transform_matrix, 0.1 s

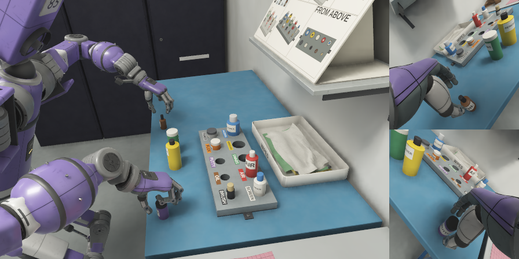R 431 -223 48, 4 2 -100, 94 33 5, 54, tips 15 12 124, 24 81 125, 6 82 125, -10 41 66. L 441 255 87, 10 -4 -99, -92 39 -11, 48, tips 15 -15 125, 24 -78 126, 7 -79 126, -10 -40 66. Base. Camera 501 -762 597, 6 85 -52, 99 -12 -8
right matrix: -0.332 0.942 0.044 0.431 0.943 0.332 0.017 -0.223 0.002 0.047 -0.999 0.048; gripper: 0.054; thumb: 0.015 0.012 0.124; index: 0.024 0.081 0.125; middle: 0.006 0.082 0.125; ring: -0.010 0.041 0.066
left matrix: -0.388 -0.916 0.105 0.441 -0.922 0.385 -0.045 0.255 0.001 -0.114 -0.994 0.087; gripper: 0.048; thumb: 0.015 -0.015 0.125; index: 0.024 -0.078 0.126; middle: 0.007 -0.079 0.126; ring: -0.010 -0.040 0.066
base: 0.000 0.000 0.000

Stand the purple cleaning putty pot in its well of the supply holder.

right matrix: -0.332 0.942 0.050 0.432 0.943 0.332 0.015 -0.223 -0.002 0.052 -0.999 0.048; gripper: 0.049; thumb: 0.015 0.016 0.124; index: 0.024 0.077 0.125; middle: 0.006 0.078 0.125
left matrix: -0.388 -0.916 0.104 0.441 -0.922 0.385 -0.045 0.255 0.001 -0.114 -0.994 0.087
